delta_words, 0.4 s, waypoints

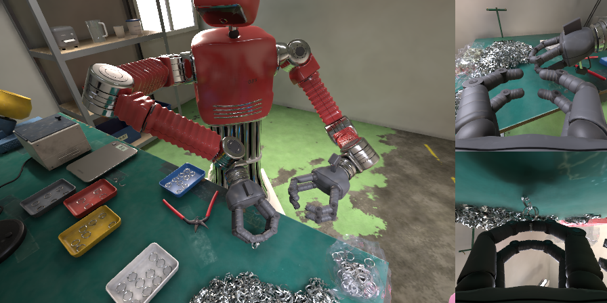R 50 477 299, 31 50 -81, 92 5 38, 0, tips 19 -4 130, 18 5 130, -18 5 131, -18 -5 131. L 147 445 363, -79 24 -56, -58 0 82, 22, tips 18 19 131, 18 -19 130, -18 -19 131, -18 19 131. Camera 1207, -4 58 81, 100 6 0

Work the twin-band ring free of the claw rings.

R right 1 up 12 away 3 ccw 3 tipright 1t500507495i500490493m500487492r500513492 L right 0 cw 4 tipright 1 close 1t500500500i500500500m500500500r500500500
